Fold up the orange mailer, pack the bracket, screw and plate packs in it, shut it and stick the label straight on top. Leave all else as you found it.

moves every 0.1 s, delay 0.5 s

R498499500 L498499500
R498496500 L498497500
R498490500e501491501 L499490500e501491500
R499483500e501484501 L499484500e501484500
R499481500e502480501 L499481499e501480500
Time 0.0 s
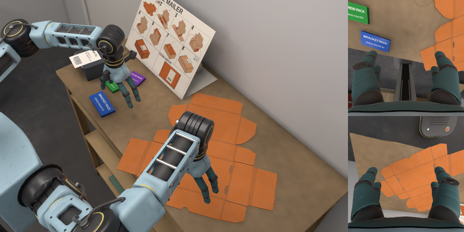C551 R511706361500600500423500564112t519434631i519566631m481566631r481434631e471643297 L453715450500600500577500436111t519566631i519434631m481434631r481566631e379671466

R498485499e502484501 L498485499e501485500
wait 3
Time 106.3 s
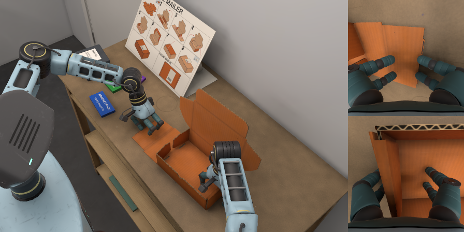C551 R534753379498600502432497573077t518452631i519546631m481546631r481452631e533687302 L478754439529591469437542566038t519528612i519474611m481474611r481528612e389682452

Rt501501500i500508501r500501500 L515479484t500497499i500502499m500502499r500495498
Ri500509501m500502500 L518482481498500498500
Ri500509501 L513486487r500498500
Ri500509501 L502489499t500502502i500498502m500498502r500502502
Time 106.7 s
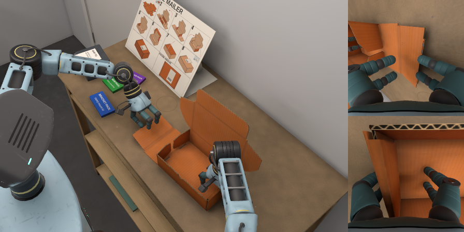C551 R534753379498600502432497573074t518452631i519543631m481548631r481452631e533687302 L479746438543578454446563556033t519526611i519477610m481477610r481526611e382684451

Rm500499500 L490493511t500507505i500492505m500492505r500508505
Ri500509500m500498500 L484500517t500507505i500491506m500491506r500509506
Rt500499500 L483507518t500506504i500491505m500491505r500509505
Rt500498500m500498500 L484513517t500506504i500492505m500492505r500508505
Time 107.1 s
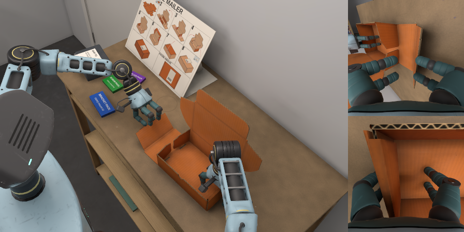C551 R534753379498600502431497573075t518454631i519544631m481549631r481453631e533687302 L483739433547572450450569552027t519523608i519479608m481479609r481521608e384684451

Ri500510500 L486516515499500499500t500509507i500491507m500491507r500509507
L489518513498500499500
Ri500511500 L492518510497500498500t500505507i500493508m500493508r500507508
L495518506497500497500t500503506r500504506
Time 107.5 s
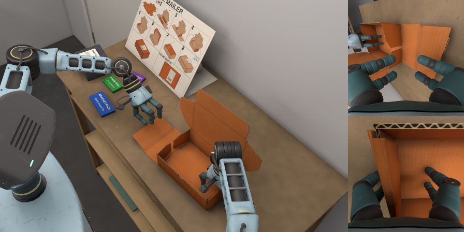C551 R535753378498600502431497573075t519454631i519545631m481548631r481453631e533687302 L480738437548572449450570552042t519530614i519471614m481471614r481530614e380684450

Ri500512500 L497514503497500497500t500502504
L499509501
L500504500499500499500
Ri500513499
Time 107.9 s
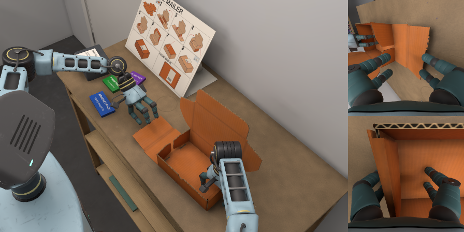C551 R535753378498600502431497573075t519453631i519545631m481548631r481453631e533687302 L476743441549570448451571551061t519539622i519462621m481461622r481539622e378686450

hold
hold
Ri500514499 L504498495496500496500t500502505i500498505m500498505r500502505
Rr500500501 L509496490491499492500t500505506i500495506m500495506r500505506
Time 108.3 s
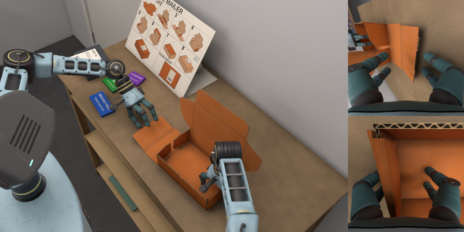C551 R535753378498600502431497573076t519453631i519545631m481548631r481453631e533687302 L475747442551567446453574549066t519541626i519459625m481459625r481541625e377687450

Rt500498500 L513495485489499489500t500504504
L515495483488500489500t500506501i500495502m500495502r500505502
Rt500501501m500499501 L518495481488500489500t500506501r500505501
Rt500508500i500488502m500491501r500511500 L520494480488500489500t500508500i500496500m500496500r500507500
Rt500515500i500475502m500481500r500521499 L520493480488500489500t500507500r500507500e510509500
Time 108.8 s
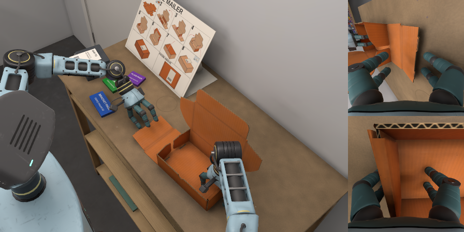C551 R534753378498600502431497573082t519452631i519550631m481547631r481453631e533686302 L476746440553563444456577546070t519543630i519456629m481456629r481543629e377688450

Rt500522498i500464499m500469497r500532496 L518492480489500489500t500508499i500495500m500495500r500506499
Rt500515499i500470499m500476498r500523497 L517491482490500490500t500507499
Rt500505500i500481500m500486492r500511499 L515489484490499491500t500505499i500496500m500496500r500502500
Rt500496501i500495501m500503494r500499501 L512485487490499490500i500498500m500498500
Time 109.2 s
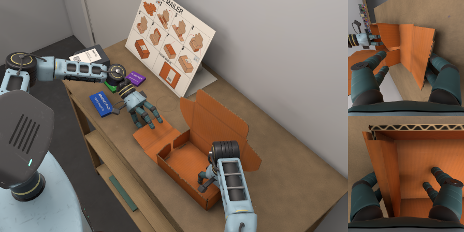C551 R534753379500600502431498573089t519451631i519557631m481546630r481452631e533686302 L482744434560548436467588535080t518549632i519452631m481452631r481549632e380691450

Rt500490500i500504500m500516496r500489500 L509482490489500490500t500499500
Rt500490500 L508479492489500489500t500498501i500502500m500501500r500496501
Rt500493500r500491500 L508479492488500489500t500493502i500508501m500508501r500489502
R500510497t500494501i500503501m500511507r500491501 L509481489488500489500t500489502i500514501m500514501r500483502
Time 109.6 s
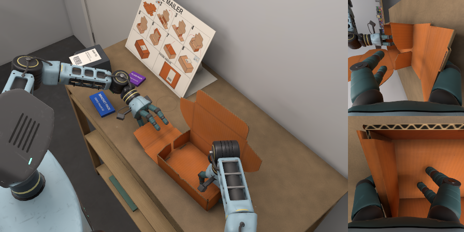C551 R534753379498600502432497573063t519467630i519546631m481524628r481467631e533686302 L487740429565533432477594524094t518557631i519447631m481447631r481556630e383694450

L511482488488500489500t500489501i500514501m500514501r500483502
L513486486489500490500t500496500i500504500m500504500r500493501
L514489485490500491500t500495500i500504500m500504500r500492500
L511493488493500493500t500501500i500494500m500495500r500501500
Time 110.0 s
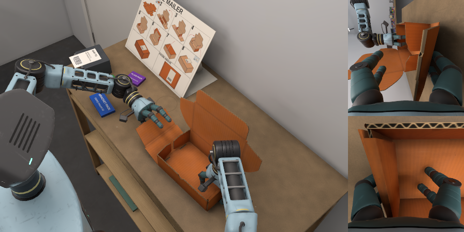C551 R534753379498600502431498573070t519459631i519545630m481537624r481461631e532686302 L490735426568519429487598514094t518558631i519447631m481447631r481557630e383697449

Lt500502500i500494500m500494500
L504501496i500493500m500493500r500503500
L503504497500500500500t500501499i500496499m500496499r500502499
L503506497t500499499i500502499m500502499r500499499
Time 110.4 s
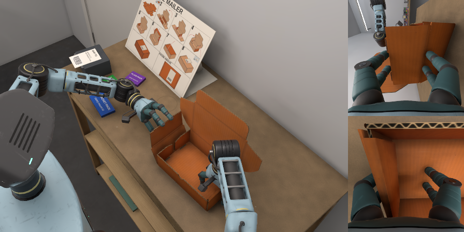C551 R534753379499600501431498573073t519456632i519545630m481546630r481457631e532686303 L493729423569501428499600501073t518548632i519459632m481459632r481546632e386701448

L503506497t500492500i500514499m500514499r500487499
L503506496501500501500t500481499i500530496m500530496r500472496
L503506496t500477498i500533494m500533494r500467495
L503505496501500501500t500502499i500491499m500491499r500508499
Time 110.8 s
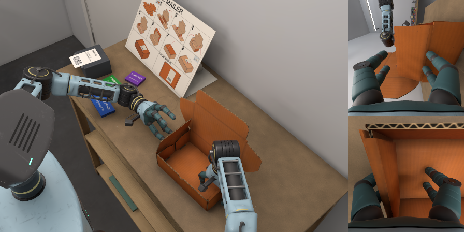C551 R534753379499600502432498573074t519455632i519546631m481546631r481456632e532686302 L495728420569495428504600496079t518549632i519453632m481453632r481546632e387703448

L503505497t500510499i500482496m500482496r500517496
L503506497t500507500i500486501m500486501r500513501
L503508497501500501500t500498499i500508498m500508498r500492498
L504509496502500502500t500491497i500524495m500524495r500476495
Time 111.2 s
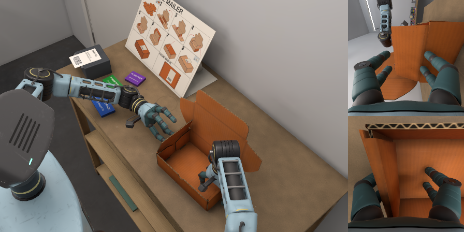C551 R534753379499600502432498573074t519455632i519546631m481546631r481456632e532686302 L496730420569496428503600497049t519537631i519472630m481472630r481529630e388704448

L505508495504500503500t500486494i500532488m500532488r500468488
L505507494506500505500i500523490m500523490
L506506494508500507500t500497497i500506496m500506496r500494496
L506506493509500508500t500512494i500480495m500480495r500520495
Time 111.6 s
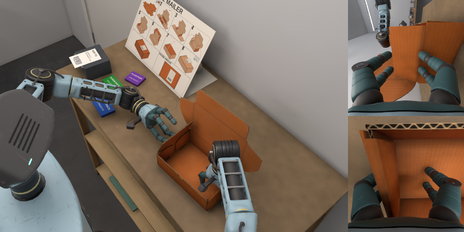C551 R534753379499600502432498573074t519455632i519546631m481546631r481456632e532686303 L496731419569496428503600497050t519531629i519464628m481464629r481536629e389704448

L507507493509499509500t500508482i500480493m500483493r500517493
L507508492511499510500t500511486i500484492m500484492r500516492
L507507493513500512500t500502488i500494493m500494493r500507493
L506506494516500515500t500501499m500497496
